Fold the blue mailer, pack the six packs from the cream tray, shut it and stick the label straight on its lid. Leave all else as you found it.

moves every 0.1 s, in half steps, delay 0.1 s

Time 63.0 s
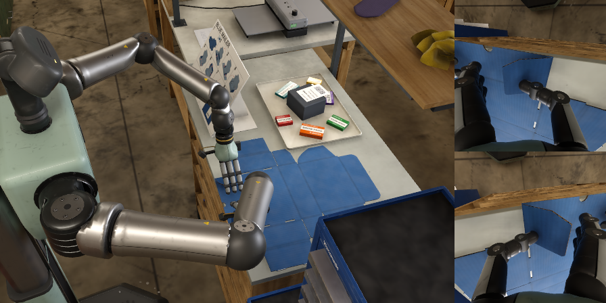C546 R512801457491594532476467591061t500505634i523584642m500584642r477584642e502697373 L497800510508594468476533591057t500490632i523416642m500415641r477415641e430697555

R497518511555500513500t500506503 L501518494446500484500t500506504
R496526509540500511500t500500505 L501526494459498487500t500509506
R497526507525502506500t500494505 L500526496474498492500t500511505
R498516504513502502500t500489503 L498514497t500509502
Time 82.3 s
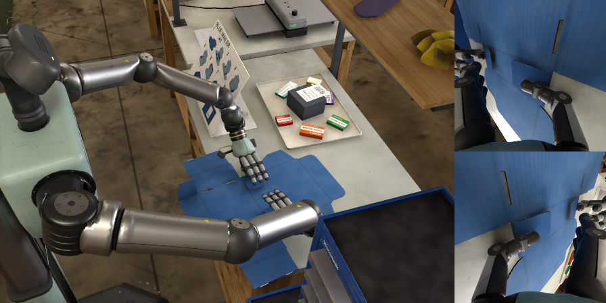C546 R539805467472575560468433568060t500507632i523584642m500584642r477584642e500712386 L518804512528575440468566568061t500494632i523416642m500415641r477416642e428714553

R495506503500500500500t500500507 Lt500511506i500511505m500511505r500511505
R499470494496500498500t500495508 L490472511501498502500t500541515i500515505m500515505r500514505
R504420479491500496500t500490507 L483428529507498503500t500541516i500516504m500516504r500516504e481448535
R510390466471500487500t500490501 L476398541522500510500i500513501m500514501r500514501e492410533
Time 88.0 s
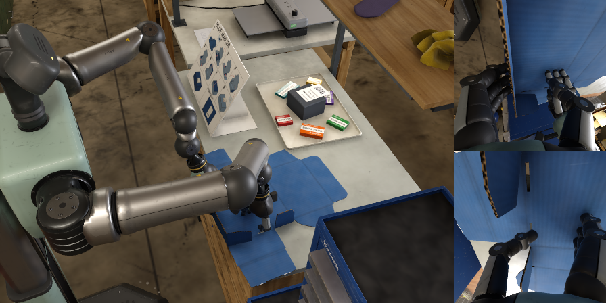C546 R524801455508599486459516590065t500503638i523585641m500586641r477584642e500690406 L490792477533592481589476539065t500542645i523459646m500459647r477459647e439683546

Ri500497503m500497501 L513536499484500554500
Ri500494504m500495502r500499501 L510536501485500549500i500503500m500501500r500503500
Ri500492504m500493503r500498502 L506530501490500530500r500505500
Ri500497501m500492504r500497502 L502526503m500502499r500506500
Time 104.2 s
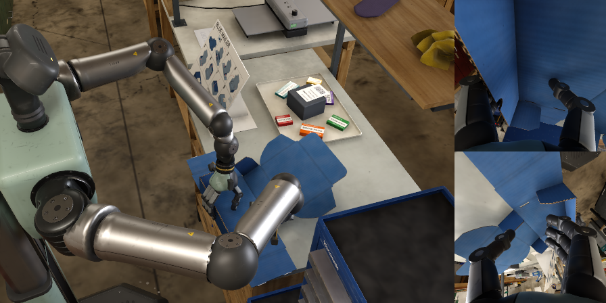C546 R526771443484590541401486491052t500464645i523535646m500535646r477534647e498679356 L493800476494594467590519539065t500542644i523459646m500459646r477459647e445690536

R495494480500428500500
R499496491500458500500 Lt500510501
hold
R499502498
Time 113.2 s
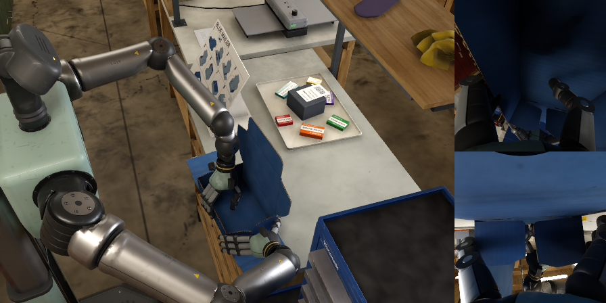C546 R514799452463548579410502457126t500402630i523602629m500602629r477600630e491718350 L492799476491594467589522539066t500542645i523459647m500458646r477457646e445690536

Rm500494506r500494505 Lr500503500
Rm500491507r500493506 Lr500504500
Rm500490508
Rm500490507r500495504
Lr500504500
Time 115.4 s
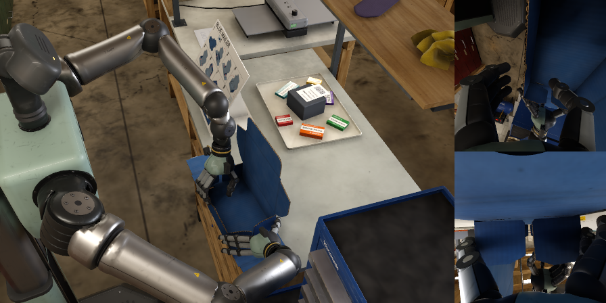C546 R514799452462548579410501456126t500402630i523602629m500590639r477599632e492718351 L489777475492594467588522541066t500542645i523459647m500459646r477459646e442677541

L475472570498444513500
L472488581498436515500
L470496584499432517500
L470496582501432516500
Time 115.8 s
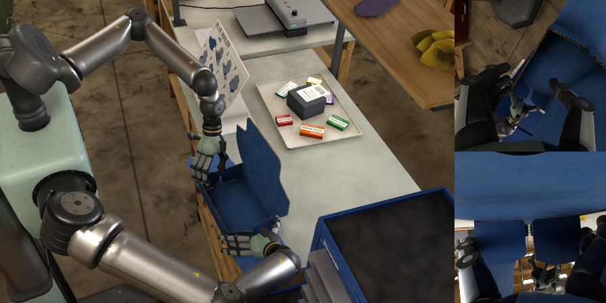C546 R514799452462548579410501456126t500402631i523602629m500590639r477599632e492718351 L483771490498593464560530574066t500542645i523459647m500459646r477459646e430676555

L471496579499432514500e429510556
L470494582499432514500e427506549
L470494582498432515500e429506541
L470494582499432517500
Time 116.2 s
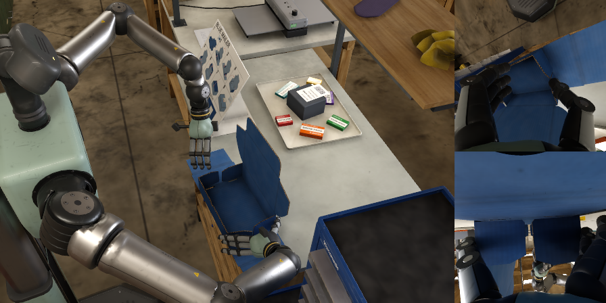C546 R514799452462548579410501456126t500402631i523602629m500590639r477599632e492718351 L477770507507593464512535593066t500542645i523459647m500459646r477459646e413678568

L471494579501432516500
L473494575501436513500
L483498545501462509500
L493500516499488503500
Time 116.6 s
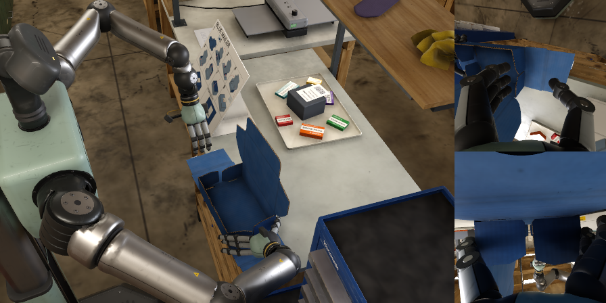C546 R514799452462548579410501456126t500402631i523602629m500590639r477599632e492718351 L471770524514594469464534587066t500542645i523459647m500459646r477459646e397680575

hold
R496508500
hold
hold
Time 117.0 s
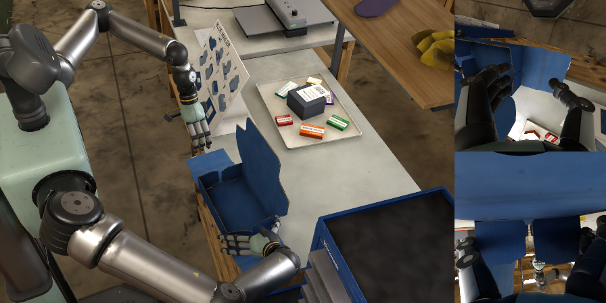C546 R514799452462548579410501457126t500402631i523602629m500590639r477599632e492718351 L471770524514594469463534586066t500542645i523459647m500459646r477459646e396681575

L498498497
hold
hold
hold
L481532530485500495500t500496500i500503500m500504500r500504500
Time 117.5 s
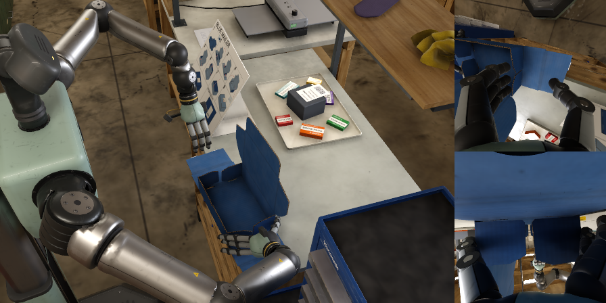C546 R514799452462548579410501457126t500402631i523602629m500590639r477599632e492718351 L471770524514594469463534586066t500542645i523459647m500459646r477459646e396681575

L463564565471500487500t500493500i500507500m500507500r500507500
L451580581465498484500t500490500i500510500m500510500r500510500
L452580579465498484500t500488500i500512500m500511500r500511500
L464576560474500488500t500488500i500512500m500512500r500512500e464536503
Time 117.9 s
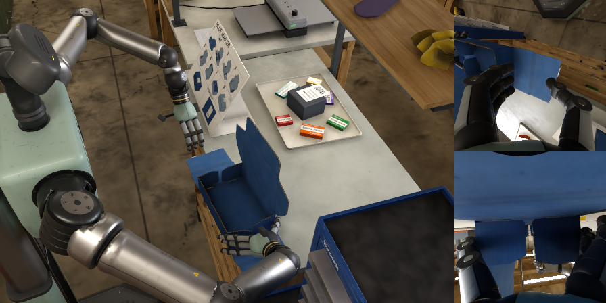C546 R514800452462549579410501457126t500403631i523602629m500590639r477599632e492718351 L464783536521584450466554577052t500535645i523466647m500466647r477467646e382689579

L477570535483500492500t500492500i500507500m500508500r500507500e498526501
L491566512t500494498i500503499m500503499
L498564497t500499500i500501500m500501500
L505550485t500497500i500504500m500503500r500504500
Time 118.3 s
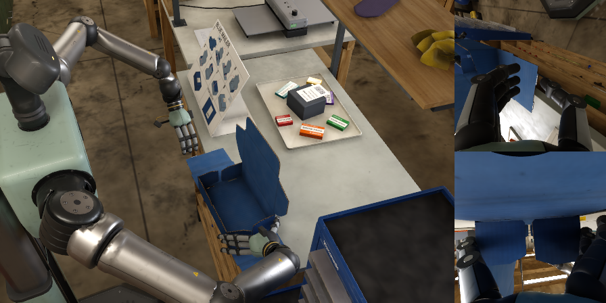C546 R514800452462549579410501457126t500403631i523602629m500590639r477599632e491718351 L460798542525577441470564570033t500526644i523475646m500475646r477475646e378696579

L507536481t500495499i500503499r500503499
L509518473t500485495i500508498m500508498r500508498
L514502466t500499500i500502500m500501500r500502500
L515496460t500498500i500501500m500502500r500502500
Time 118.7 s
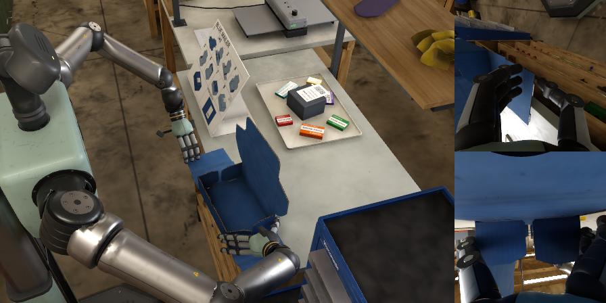C546 R514800452463549579410501457126t500403631i523602629m500590639r477599632e491718351 L462805538525577441469564570021t500518642i523480645m500480646r477480645e382700578

L513496464t500493498i500504499m500505499r500504499
L507496477t500504502i500499501m500499501r500499501
Lt500506503r500498501
Lt500509503r500496501
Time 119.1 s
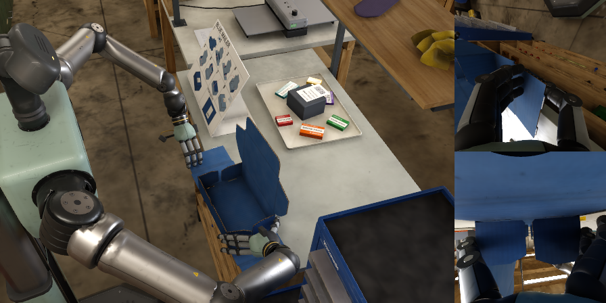C546 R514800452463549579410501457126t500403631i523602629m500590639r477599632e491718351 L464804532525577442469564571020t500518643i523481646m500481646r477481646e385701578

Lt500504501
Lt500501500r500499500
L502496499t500499500
L508468498
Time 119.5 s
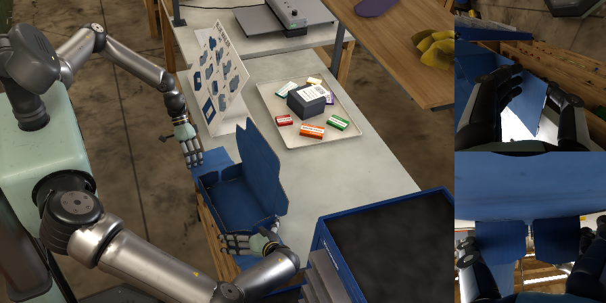C546 R514800452463549579410501457126t500403631i523602629m500590639r477599633e491718351 L465804532525577441469564571028t500524645i523479647m500479647r477478646e385701578

L517436494
L525424492500500500500
L534426491e516468499
L544432487t500499499
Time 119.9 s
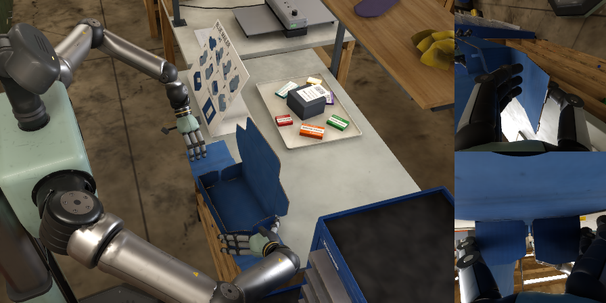C546 R514800452462549579410501457126t500403631i523602629m500590639r477599632e491718351 L469792531526577442469564570027t500524645i523479647m500479647r477478646e384697578

L551436480
L553440475t500498499
L553446468
L549454454t500497499
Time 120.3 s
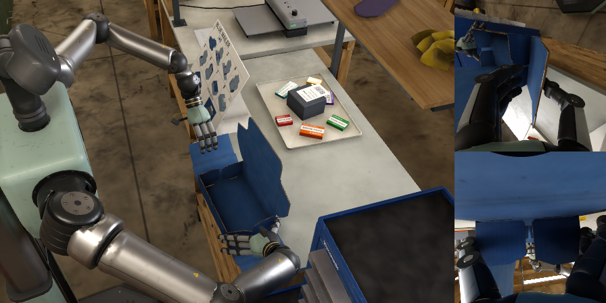C546 R514800452463549579410501457126t500403631i523602629m500589639r477599632e491718351 L480778527526577442469564571028t500524645i523479647m500479647r477478646e390692577

L544462442
L539476434
L535486427e552500482
L530500423e551504476
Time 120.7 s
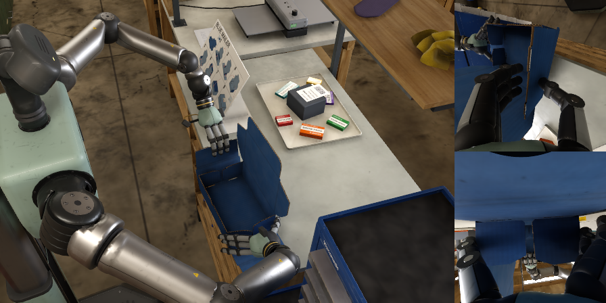C546 R514800452463549579410501457126t500403631i523602629m500589639r477599633e491718351 L490772514525577442469564571027t500523644i523479647m500479647r477478646e400691575

Rm500499500r500496503 L530508423t500498500e555510475
L527526429e554520474
Rm500498500r500496503 L523540439500500500500t500497500r500501500e550526471
Rm500497502 L517548455514500508500t500496499i500503499m500503499e561512462
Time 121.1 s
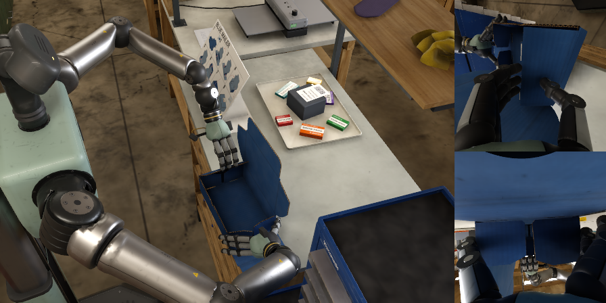C546 R514800452463549579410501457126t500403631i523602629m500590638r477598634e491718351 L496775500525578442469563571029t500524645i523478647m500477647r477476647e410691570

Rm500496503 L510536482534500514500t500500501i500501500m500501500e574480452
Rm500495504 L502524499550500521500e587452432
L497516511561500526500e601444405
L495510519566500527500t500504501
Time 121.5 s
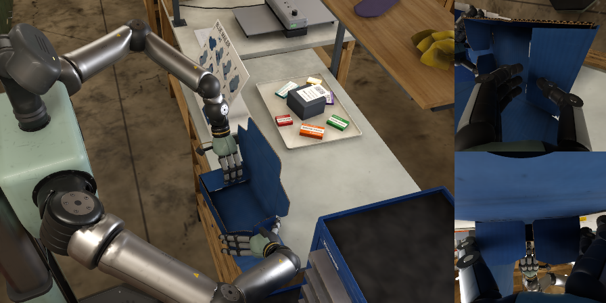C546 R514800452463549579410501457126t500403631i523602629m500589639r477597634e491718350 L498782497514593466463537585024t500520644i523479647m500479647r477479647e426688559

L494510525565500526500t500504501
L494506520544500518500
L496502512519500507500t500506502
Rm500499500
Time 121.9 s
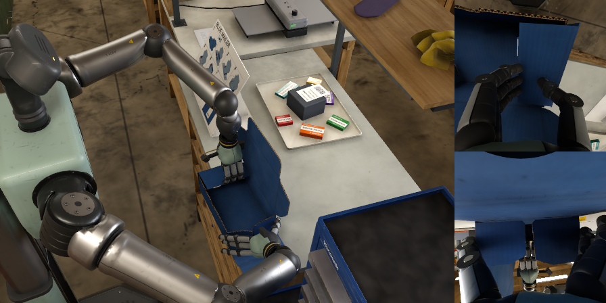C546 R514800452463549579410501457126t500403631i523602629m500589639r477597634e491718351 L498783501499600503460497592025t500521644i523479647m500479647r477479647e444680539

Rm500500499
Rm500501499
Rm500499500
Rm500498501 L498504501497500499500t500497500i500503500m500504500r500503500
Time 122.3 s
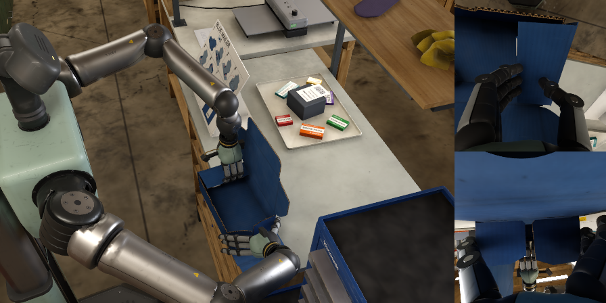C546 R514800452463549579410501457126t500403631i523602629m500590638r477597634e491718351 L498783502499600504460496592027t500524645i523479647m500479647r477479647e444679537

L499504498494502499500t500494500i500506500m500506500r500505500
L501504494492504498500r500505500
L504506491491504496500t500493500i500505500m500505500r500505500
L503508489492502498500t500493499r500504500
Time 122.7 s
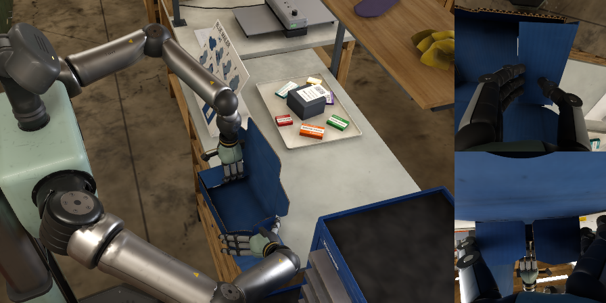C546 R514800452463549579410501457126t500403631i523602629m500589638r477597634e491718351 L498783501500600501462499592020t500521646i523484647m500484647r477483647e444680538

L501508490492500498500t500491497i500505499m500505499r500504499
L500510493t500482493i500509497m500509497r500508497
Lt500480491i500510496m500510496r500509496
Lt500487495i500506498m500506498r500506498
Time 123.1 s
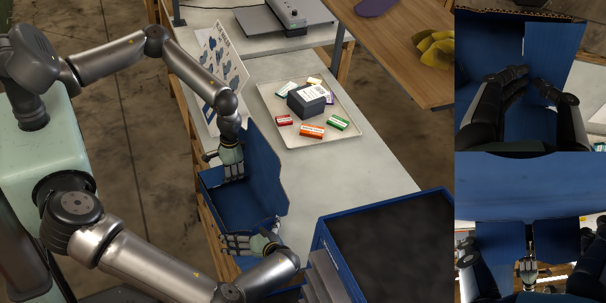C546 R514800452463549579410501457126t500403631i523602629m500589638r477597634e491718351 L499784499501600498462502592002t500510642i523491645m500491645r477490645e443681539

L495502503503500501500t500508504i500494502m500494502r500496502
L495504503509500504500
L497506499516500507500
L497508499519500507500t500508503r500497501
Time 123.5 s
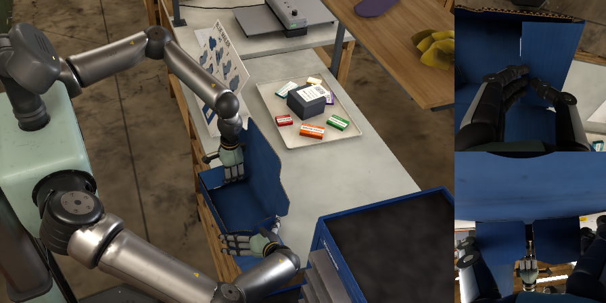C546 R514800452463549579410501457126t500403631i523602629m500589638r477597634e491718351 L499784499499600503462497592003t500509642i523489646m500489646r477489646e445681537

L498506501512500504500t500508503m500497501
Lt500508503r500498501
L496504505t500508503i500498501m500497501r500498501
Lt500508504i500498501r500498501
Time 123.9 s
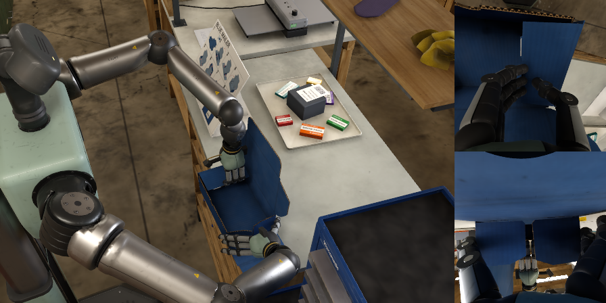C546 R514800452463549579410501457126t500403631i523602629m500589638r477597634e491718351 L499785499496599510462489592007t500512643i523488646m500487646r477487646e448680531

L496506505504500502500t500509504m500498501
L494508506509500504500t500509504i500499500m500499501
L494512509514500508500t500510504m500501500r500500501
L493512511517500508500r500501500
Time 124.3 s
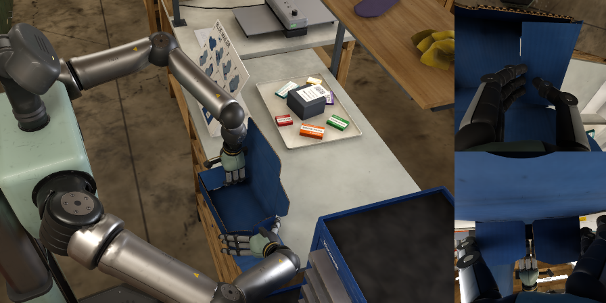C546 R514800452463549579410501457126t500403631i523602629m500589638r477597634e491718351 L499785499495599514462485591010t500513644i523486647m500485647r477486647e449680528

L491510512516500507500t500510504e517504455
L491510512512500504500t500510503r500501499e512496462
L493508511509500504500i500501500
Lt500511504
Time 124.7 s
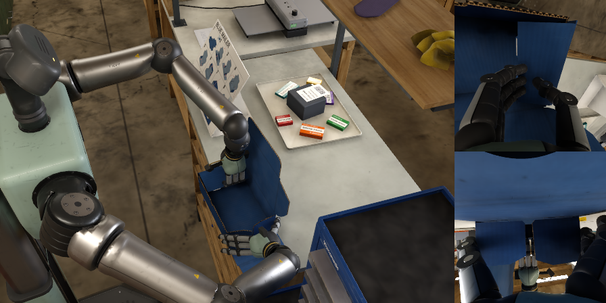C546 R514800452463549579410501457126t500403631i523602629m500589638r477597634e491718351 L499786500490596525464474589010t500513645i523486647m500486647r477487647e453680519

L494506509t500511504
Lt500512503
Lt500512503
L493506511t500514503i500498500m500498500r500498500
L492504514t500518503i500494500m500495500r500494500
L492502517t500522502i500491500m500492500r500491500
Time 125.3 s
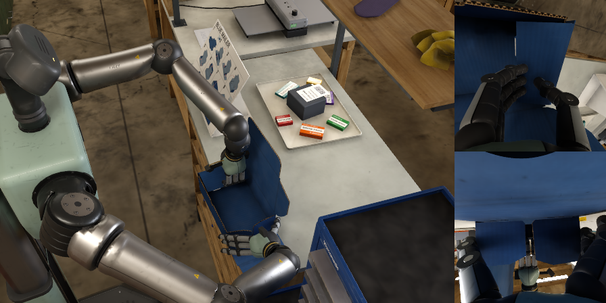C546 R514800452463549579410501457126t500403631i523602629m500589638r477597634e491718351 L498785500490596526464472589011t500515645i523487647m500486647r477487646e453680518

L491504515t500526501i500489500m500490500r500489500
L491506515497500499500t500528499i500488500m500488500r500488500
L491506512t500528498i500487500m500484500r500488500
L493506511t500526497i500483500m500481500r500485500
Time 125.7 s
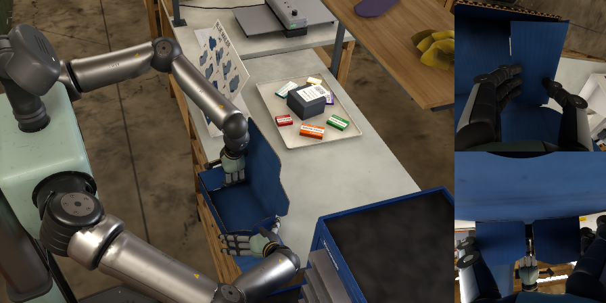C546 R514800452463549579410501457126t500403631i523602629m500589638r477597634e491718351 L498785502490596526464472589037t500533645i523477646m500478646r477476646e452679520

L494504509496500500500t500504499i500484500m500481499r500486500
L494502506494500499500t500492501i500486500m500485499r500487500
L494500506t500487501m500494499
L495500508t500490501i500499500m500503501r500493500
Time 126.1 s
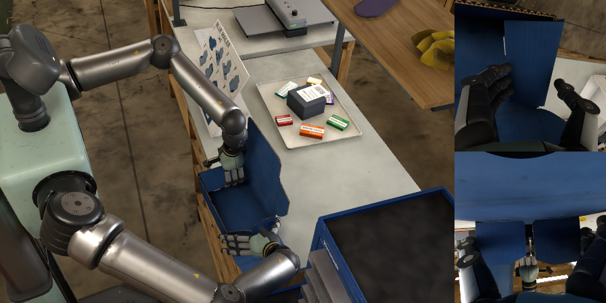C546 R514800452463549579410501457126t500403631i523602629m500589638r477597634e491718351 L497785504491597523463475590074t500549644i523459646m500458646r477463646e451679523

L495500508497500499500i500505500m500507501
L495500508i500506500r500497501
L494500509497500499500i500506500m500506500r500502501
L495500510t500499500i500505500r500506500
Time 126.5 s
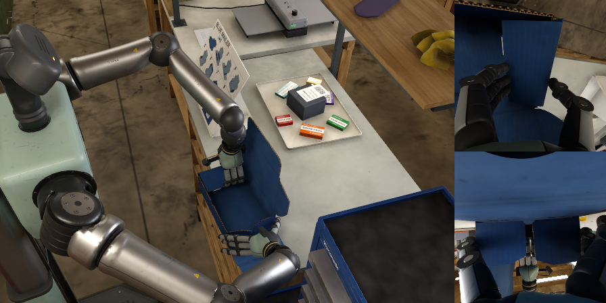C546 R514800452463549579410501457126t500403631i523602629m500589638r477597634e491718351 L496785505491597522463477590063t500540645i523459646m500459646r477456646e450678525

L495500510i500504500m500505500r500506500
L495500510497500499500i500504500m500504500r500506500
Li500504500
L495502508494500499500m500503500r500504500
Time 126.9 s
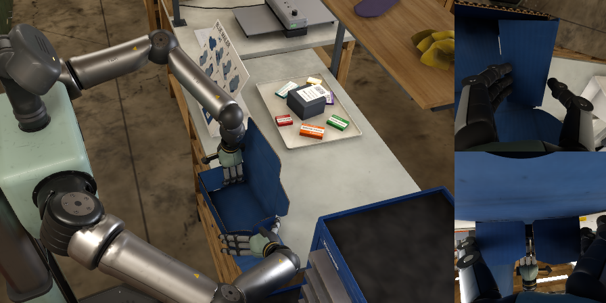C546 R514800452463549579410501457126t500403631i523602629m500589638r477597634e491718351 L496785506492598520463479591059t500539645i523462646m500463646r477461646e449678528

L496504505487500494500m500503501
L495506508479500489500
L495508508474500485500
L496510505474500481500i500499500m500501500r500499500
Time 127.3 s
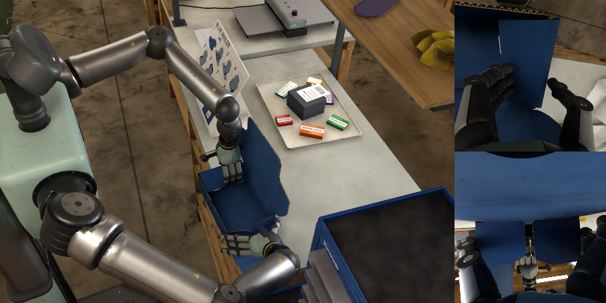C546 R514800452463549579410501457126t500403631i523602629m500589638r477597634e491718351 L496786507496599511463489592057t500539645i523465646m500465647r477464646e445678536

L496510500477498479500i500498500
L498512497486498481500m500499500
L499516491496500486500m500498500e487508517
L499518487504500491500i500498501
